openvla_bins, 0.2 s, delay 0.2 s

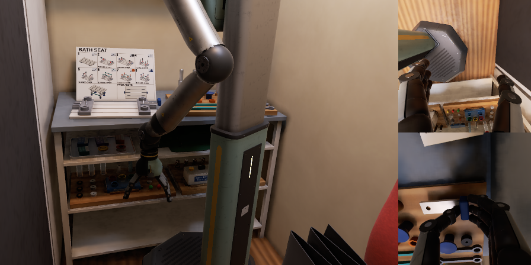R 288 -270 1973, -5 93 36, 97 -4 24, 11, tips 0 -15 144, 23 14 146, 0 14 146, -23 14 146. L -181 221 1169, -8 94 33, -99 -3 -15, 126, tips 0 76 145, 23 -74 147, 0 -74 147, -23 -74 147. Base. Camera 1301, 6 -93 -35

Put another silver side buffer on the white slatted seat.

128 128 128 128 128 128 0 128 128 128 128 128 128 128 128 128 128 128 128 128 128 128 128 128 128 255 128 128 128 128 128 128 128 128 128 128 128 128 128 128 128
